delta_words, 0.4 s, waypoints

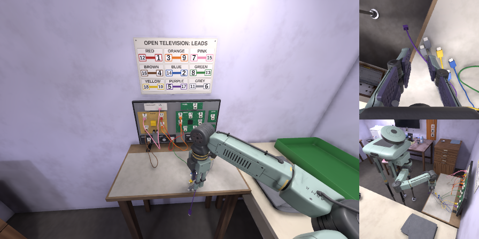R 73 486 353, -4 100 -2, -43 0 90, 30. Base. Head -3 27. Camera 561, 0 45 89, 100 0 0

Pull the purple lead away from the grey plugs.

R left 11 down 16 near 32 tipaway 1 ccw 32 tipright 2 B500500500
